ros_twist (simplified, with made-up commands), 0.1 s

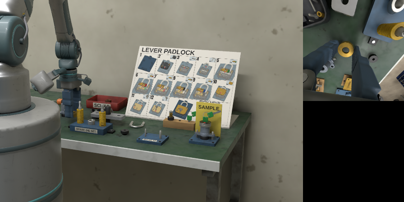R 524 212 33, 0 0 -100, -98 -20 -1, 41. Base. Camera -743 -943 518, 82 51 -25, 53 -85 1

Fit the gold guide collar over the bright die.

twist: {linear: {x: -0.025, y: -0.062, z: 0.196}, angular: {x: 0.03, y: -0.07, z: 0.00}}
gripper: {position: 0.031}
cmd_vel: {linear: {x: 0.000, y: 0.000}, angular: {z: 0.00}}
